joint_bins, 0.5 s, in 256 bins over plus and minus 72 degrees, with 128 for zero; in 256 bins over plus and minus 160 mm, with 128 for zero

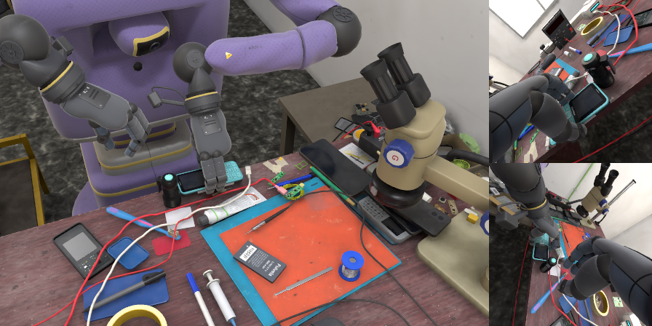R joints 100 42 -73 115 83 -68 16, 521 -92 913, -1 0 -100, 54 84 0, 22, tips 16 21 106, 26 59 107, 7 59 107. L joints 90 24 -90 120 34 -95 93, 516 49 785, 7 0 -100, -100 1 -7, 47, tips 17 -10 105, 26 -72 106, 7 -72 106. Torso joints 181. Camera 1108 -126 1413, -66 28 -70, 38 92 0

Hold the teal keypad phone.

128 128 128 128 128 128 128 67 128 128 128 128 128 128 128 128 128 132 145 132 137 136 151 99 99 128 128 128 128 128 128 128 128 128 128
